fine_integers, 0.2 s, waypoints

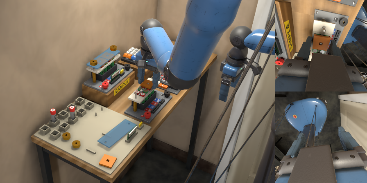R 151 -216 98, 0 0 -100, 0 -100 0, 94. L 426 -90 89, 0 1 -100, -100 -7 0, 52. Base. Camera -169 864 876, 45 -67 -60, -82 -58 3
15074,-21640,9837,-31415,15,-9,9400,42567,-8974,8857,-22937,21416,89,5225,0,0,0

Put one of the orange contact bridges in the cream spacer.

15064,-21634,9838,-31416,15,-10,9400,42575,-8979,9032,-22937,21417,85,5727,1,-2,0
